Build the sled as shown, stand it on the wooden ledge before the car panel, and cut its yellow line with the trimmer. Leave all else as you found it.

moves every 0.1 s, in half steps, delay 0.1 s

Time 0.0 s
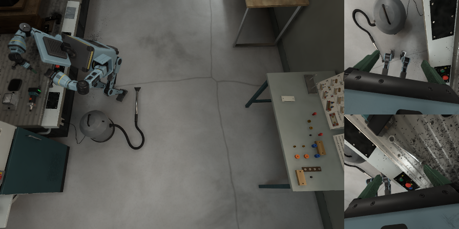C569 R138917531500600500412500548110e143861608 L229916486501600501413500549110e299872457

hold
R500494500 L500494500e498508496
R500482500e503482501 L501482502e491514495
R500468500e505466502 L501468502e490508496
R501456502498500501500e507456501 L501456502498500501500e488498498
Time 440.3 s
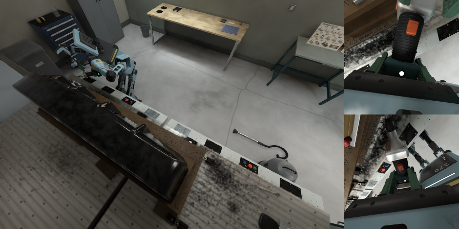C560 R239750544532594512466500594032e183720601 L257770551471595490466500594070e330741510

R510536503
R510528503
R508520503
R505512503
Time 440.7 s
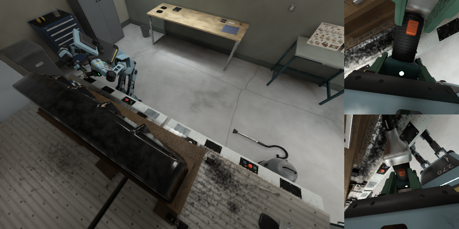C560 R242757545533594512466500594032e181722601 L257770551471595490466500594070e330741510

R502504501
hold
R502500501498500499468
hold
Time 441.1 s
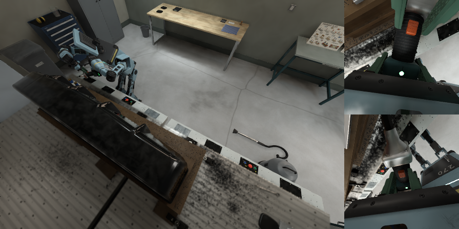C560 R242759545533594512466500594032e181723601 L257770551471595490466500594070e330741510

hold
hold
hold
R506498502
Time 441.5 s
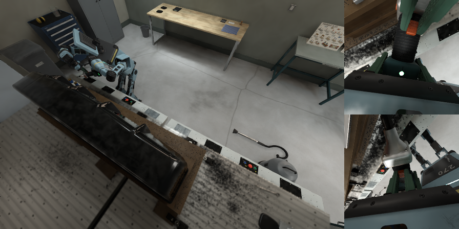C560 R242759545533594512466500594015e181723601 L257770551471595490466500594070e330741510

R512498504
R517500507
R517500507500500500500
hold
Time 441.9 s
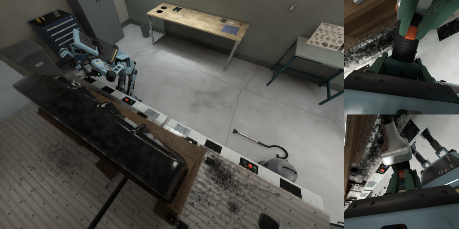C560 R245759546533594511466500594015e181722600 L257770551471595489466500594070e330741510

hold
R502500501500500500515
hold
hold
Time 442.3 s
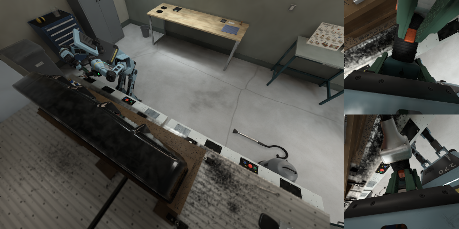C560 R245759546533594512466500594024e181722600 L257770551471595490466500594070e330741510

hold
hold
R494482498
R485458497
R474450501498496503500
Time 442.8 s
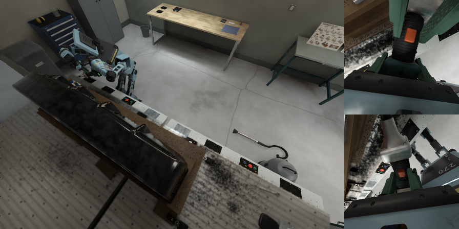C560 R245757546533594512466500594030e182722600 L257770551471595490466500594070e330741510

R463458508497490508500
R450474518495482511500e491482523
R437490529494476515500
R432500537492472519500
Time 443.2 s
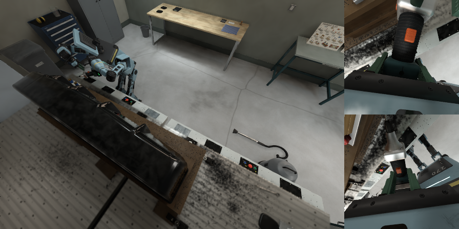C560 R237748547528595512459501591030e182718603 L257770551471595490466500594070e330741510

R432502537492472519540
R433504535492472519540
R434506534492472519540
R437510533490472517540e467502545
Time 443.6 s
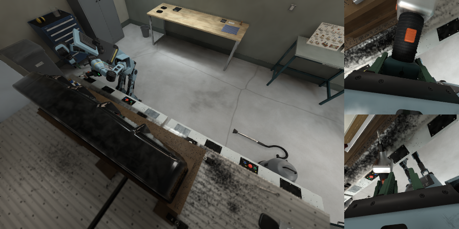C560 R222749555512599510441499580045e174718611 L257770551471595490466500594070e330741510

R442512530487472515540
R443512528482472514536
R446514528483472513500
R446514528485472514500
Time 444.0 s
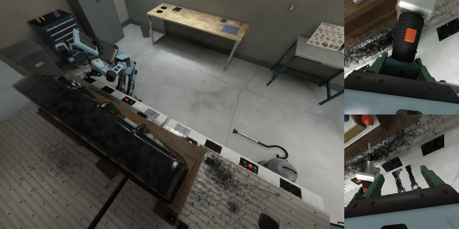C560 R208751562498600500425499566103e167721622 L257770551471595490466500594070e330741510

R447516526485472514500
R447518526483472513500
R447518529483472513500e469526567
R447516529483472513500
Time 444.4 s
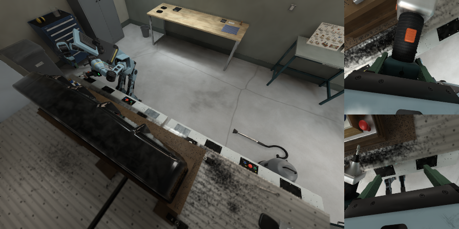C560 R196755568490599487412497548110e159727634 L257770551471595490466500594070e330741510

R449514527483472513500
R462512519489480509500
R483506510497492505500
hold
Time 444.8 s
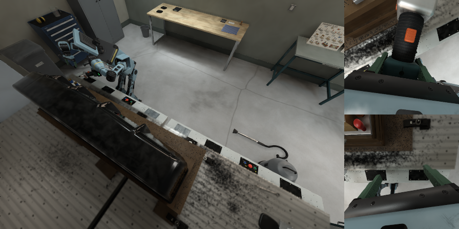C560 R186758573485595473405494530110e153733648 L257770551471595490466500594070e330741510

hold
hold
hold
B500501500
